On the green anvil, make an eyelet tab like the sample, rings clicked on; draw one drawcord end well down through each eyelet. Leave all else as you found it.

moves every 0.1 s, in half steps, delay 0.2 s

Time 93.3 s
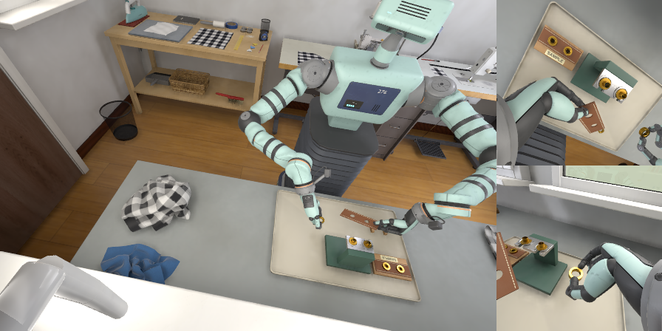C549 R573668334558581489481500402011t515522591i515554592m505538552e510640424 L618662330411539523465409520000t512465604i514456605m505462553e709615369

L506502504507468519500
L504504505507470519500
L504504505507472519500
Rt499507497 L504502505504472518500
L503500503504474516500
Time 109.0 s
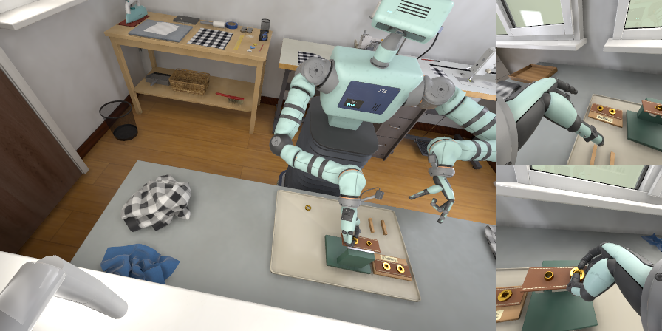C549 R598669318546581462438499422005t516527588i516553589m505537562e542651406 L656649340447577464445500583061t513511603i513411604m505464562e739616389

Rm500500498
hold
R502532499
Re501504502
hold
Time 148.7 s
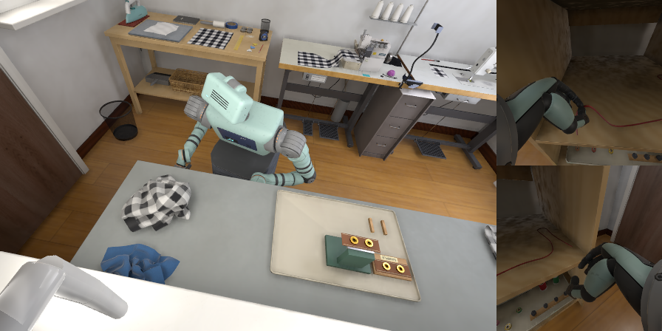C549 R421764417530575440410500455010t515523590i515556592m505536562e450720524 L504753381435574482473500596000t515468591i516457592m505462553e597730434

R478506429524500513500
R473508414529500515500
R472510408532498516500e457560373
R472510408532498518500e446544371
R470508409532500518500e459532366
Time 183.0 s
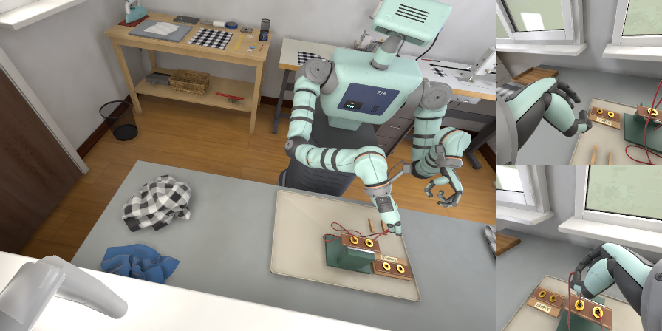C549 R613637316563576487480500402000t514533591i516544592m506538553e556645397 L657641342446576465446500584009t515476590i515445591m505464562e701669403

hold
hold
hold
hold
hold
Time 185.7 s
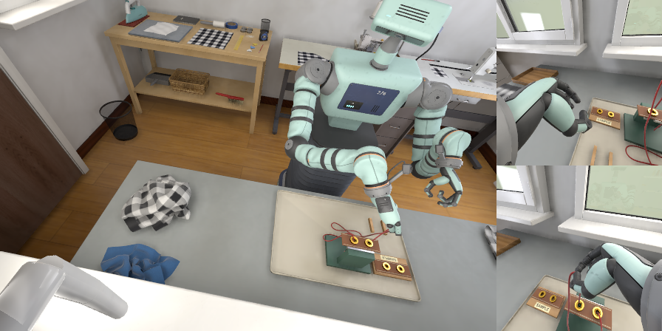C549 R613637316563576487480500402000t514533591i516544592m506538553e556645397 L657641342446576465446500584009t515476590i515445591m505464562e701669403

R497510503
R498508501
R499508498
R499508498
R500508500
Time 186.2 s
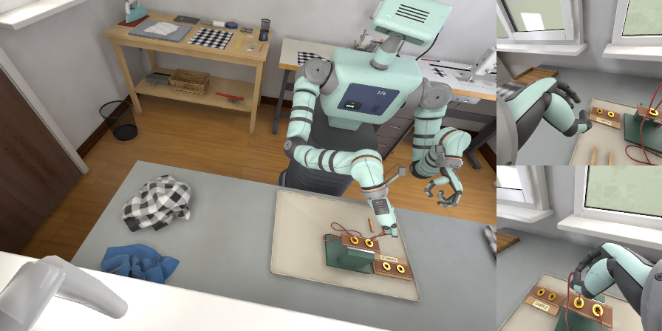C549 R612641316563576487480500402000t514533591i516544592m506538553e555647399 L657641342446576465446500584009t515476590i515445591m505464562e701669403

R500510500
R499514503
R499518503
R499520503
R499528503
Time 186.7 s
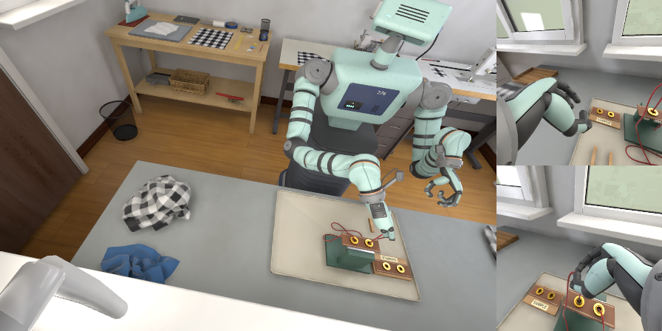C549 R612645316563576487480500402000t514533591i516544592m506538553e555648400 L657641342446576465446500584009t515476590i515445591m505464562e701669403

R499536503
R499542503
R497542503
R497542503
R497540503
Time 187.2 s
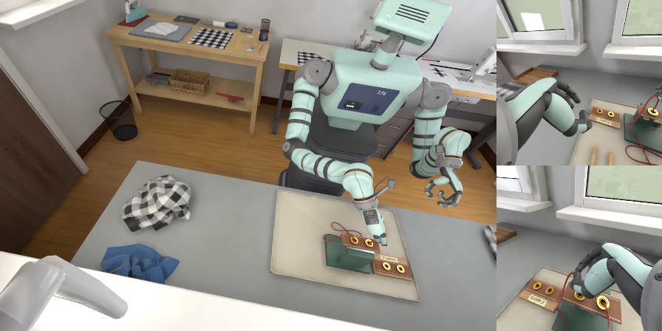C549 R612655316563576487480500402000t514533591i516544592m506538553e555652403 L657641342446576465446500584009t515476590i515445591m505464562e701669403

R495536504
R495530504
R495522504
R497510503
R499502503
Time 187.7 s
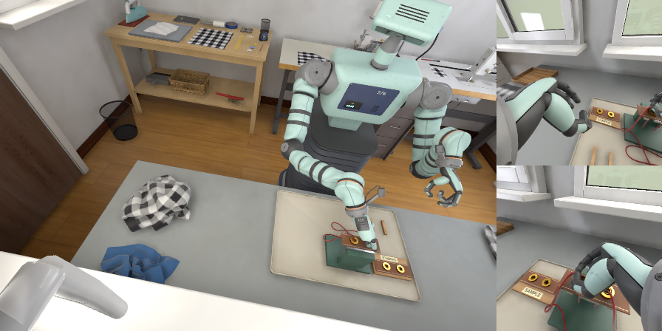C549 R611666316563576487480500402000t514533591i516544592m506538553e555657407 L657641342446576465446500584009t515476590i515445591m505464562e701669403

R501498502
hold
hold
hold
hold
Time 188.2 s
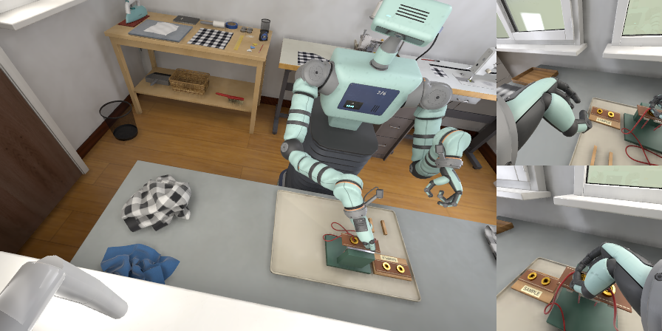C549 R611667316563576487480500402000t514533591i516544592m506538553e555657407 L657641342446576465446500584009t515476590i515445591m505464562e701669403

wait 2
Rt501506495i501495496m500499502
Rt501498498i500504499m500498506
Rt500492499i499510500m500499506
Rt500491501i499511501
Ri499508501m499500505
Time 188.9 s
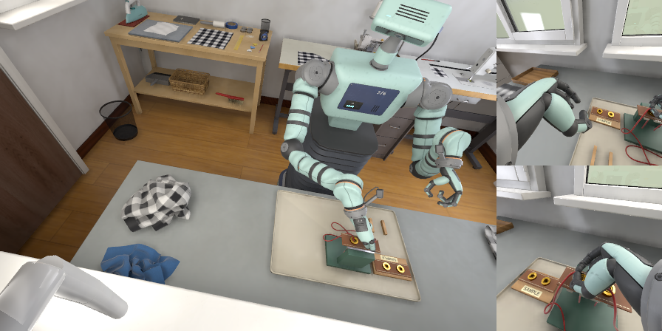C549 R611667316563576487480500402000t515532590i516544591m506537555e555657407 L657641342446576465446500584009t515476590i515445591m505464562e701669403

Ri499503500
Rt500499500m500500503
R499494503
R497476503
R493454505
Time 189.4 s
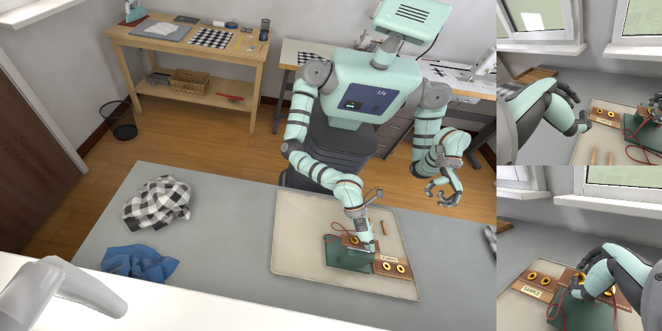C549 R611667316563576487480500402009t515524591i514555591m505536562e555657407 L657641342446576465446500584009t515476590i515445591m505464562e701669403

R483444513500504500500
R472444523500508500500
R453454541500516500500
R434466558500526500500
R427472568500532500500
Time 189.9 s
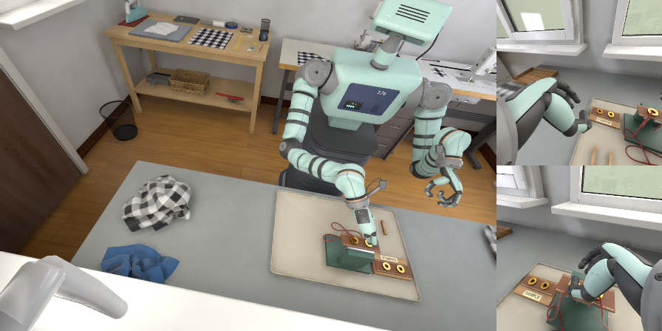C549 R608656318563576485477500403009t515524591i514555591m505537562e552656406 L657641342446576465446500584009t515476590i515445591m505464562e701669403

R423474569500532500500
R423476569500532500500
R423476569503532501500
R424476571503532501500
R426476570502532499500
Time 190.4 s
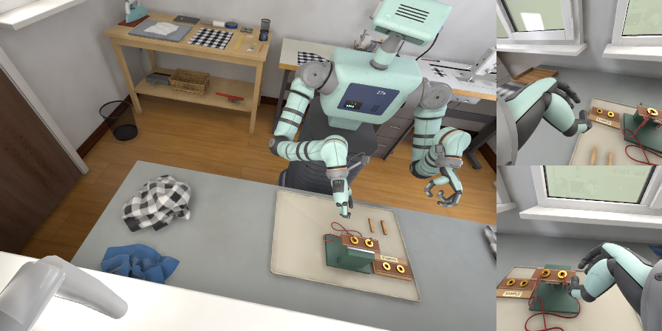C549 R588648335557576468451499413009t515524591i514555591m505537562e544663418 L657641342446576465446500584009t515476590i515445591m505464562e701669403

R428478565500532500500
R434480558501528502500
R451484546503522501500
R469488531503514501500
R483494517501508502500
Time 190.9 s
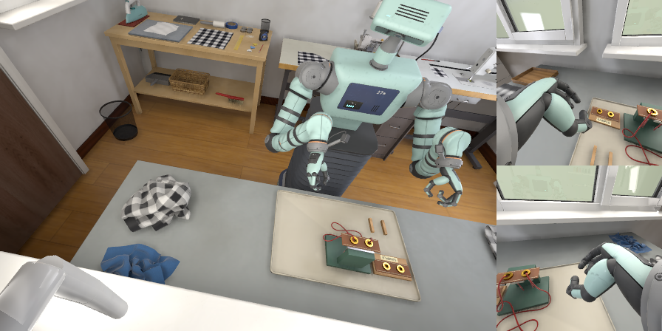C549 R568643352545576453428500430009t515524591i514555591m505537562e542669428 L656641342446576465446500584009t515476590i515445591m505464562e701669403

R491496510500504500500
R496496506500502500500
R497496503500502500500
R497496503
R498496505
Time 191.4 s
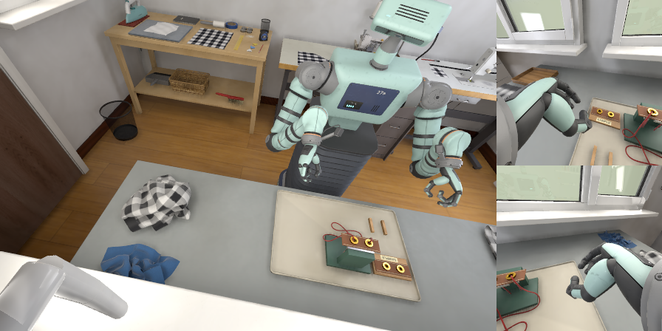C549 R563641357541576450423500436009t515524591i514555591m505537562e543670430 L656641342446576465446500584009t515476590i515445591m505464562e701669403

hold
hold
hold
hold
hold
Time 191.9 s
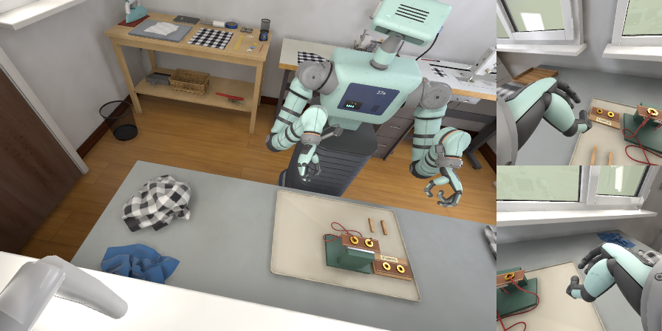C549 R562641357541576450423500437009t515524591i514555591m505537562e543670430 L656641342446576465446500584009t515476590i515445591m505464562e701669403

hold
R501496502
hold
hold
hold
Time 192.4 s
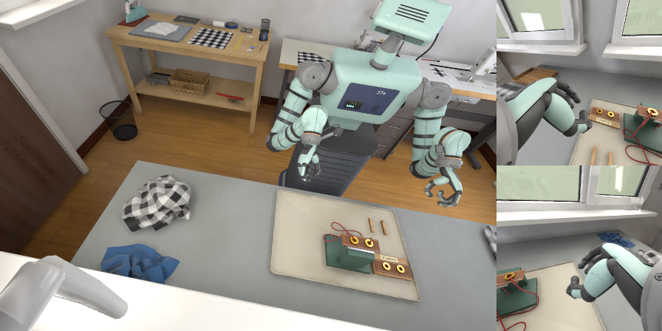C549 R562641357541576450423500437009t515524591i514555591m505537562e543670430 L656641342446576465446500584009t515476590i515445591m505464562e701669403

done
